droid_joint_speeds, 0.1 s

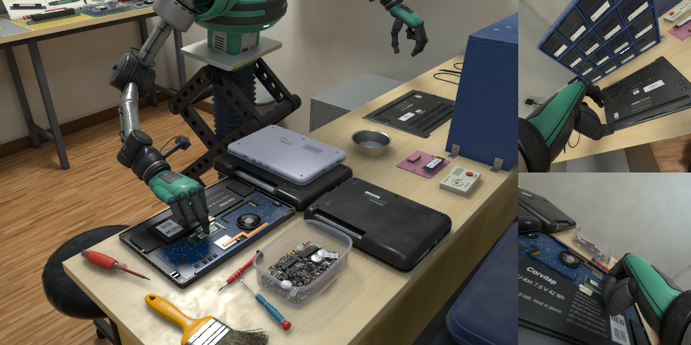R joints -25 26 46 92 94 -35 -61, 359 -607 24, 50 -8 -86, 85 -15 50, 0, tips 21 44 80, 17 48 125, 6 44 74, -10 40 66, -22 39 60. L joints 34 92 -39 137 50 -56 58, 425 287 161, 3 0 -100, -100 1 -3, 40, tips 15 -20 124, 23 -74 125, 6 -74 125, -10 -40 66, -21 -39 60. Torso joints 241. Base. Camera 871 -1137 584, -50 70 -51, 82 57 -2

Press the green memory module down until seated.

[0.02, 0.02, -0.01, -0.01, -0.01, 0.01, 0.01, 1.00, 0.000, 0.000, 0.000, 0.000, 0.000, 0.000, 0.000, 0.000, 0.000, 0.000, 0.000, 0.000, 0.000, 0.000, 0.000, 0.00, 0.00, 0.00, 0.00, 0.00, 0.00, 0.00, 0.58, 0.000, 0.000, 0.000, 0.000, 0.000, 0.000, 0.000, 0.000, 0.000, 0.000, 0.000, 0.000, 0.000, 0.000, 0.000, 0.000, 0.000, 0.000, 0.00]
